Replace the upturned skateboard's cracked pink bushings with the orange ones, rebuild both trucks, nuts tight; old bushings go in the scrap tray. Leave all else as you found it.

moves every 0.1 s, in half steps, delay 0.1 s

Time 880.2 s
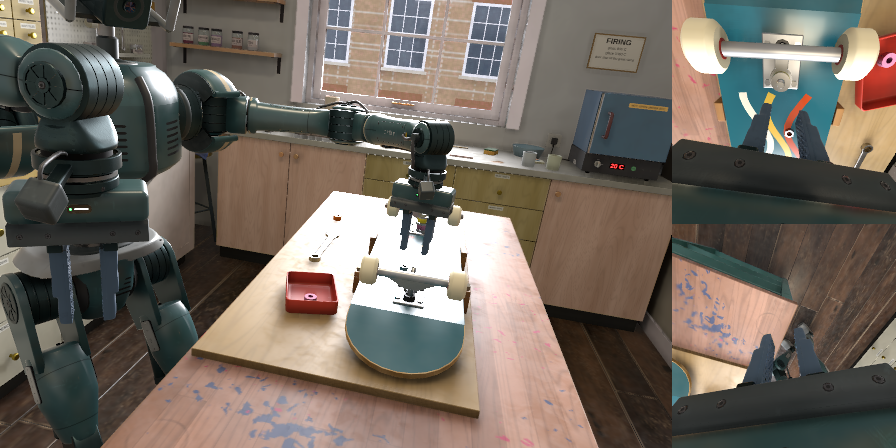C519 R444565358500600500407500463025e371507376 L544585479500600500407500537031e507538544

L502542583500490502500
L501562559500492502500
L502562530
L501546512502496500500
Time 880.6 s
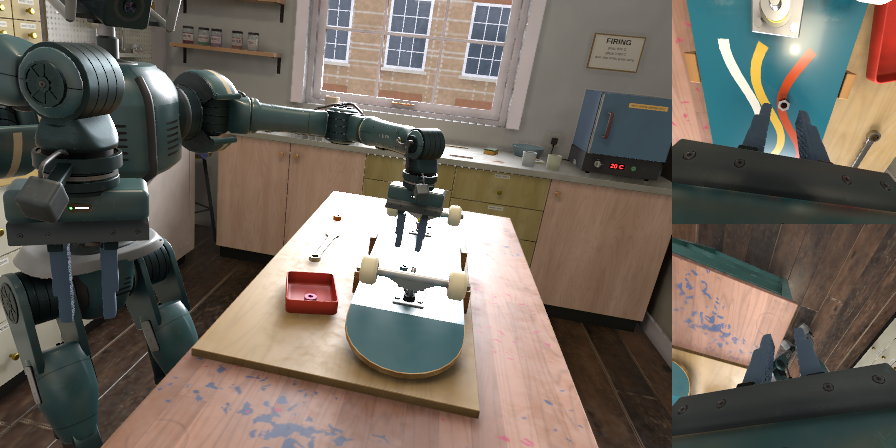C519 R444565358500600500407500463025e371507376 L544593497500600500405500531031e504541560

L500524502
hold
hold
hold
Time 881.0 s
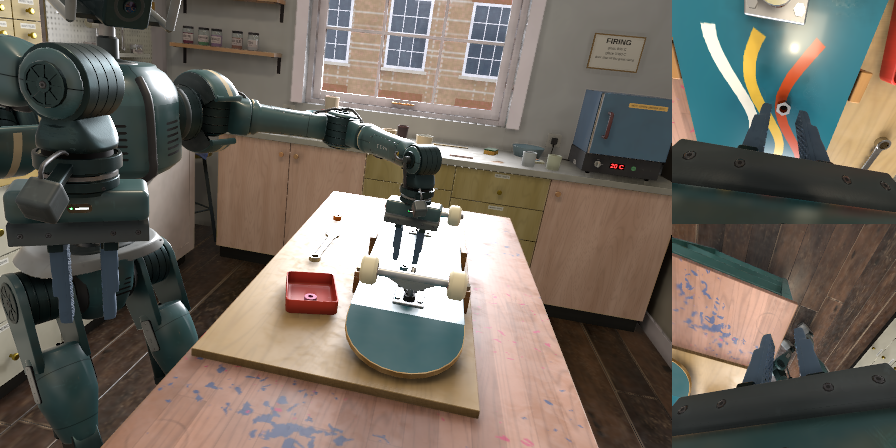C519 R444565358500600500407500463025e371507376 L545599498500600500404500529031e504543561

L502510500
L502520500500498500500
L500522500
L500518500
L500512500
